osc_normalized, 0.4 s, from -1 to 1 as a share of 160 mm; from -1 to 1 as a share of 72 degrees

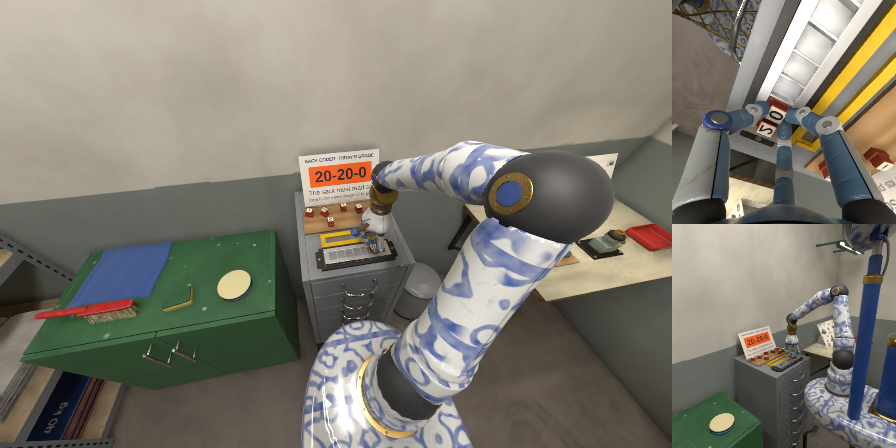R 426 -58 37, -2 1 -100, 100 -2 -2, 14, tips 0 -27 148, 8 5 147, -7 5 147. Base. Head -10 48. Camera 18 137 604, 66 -12 -74, -18 -98 0

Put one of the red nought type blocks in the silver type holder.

[0.000, 0.000, 0.000, 0.000, 0.000, 0.000, 0.70, 0.000, -0.097, 0.020, 0.043, 0.057, 0.019, -0.043, 0.058, 0.019, 0.000, 0.000, 0.000, 0.000, 0.000]
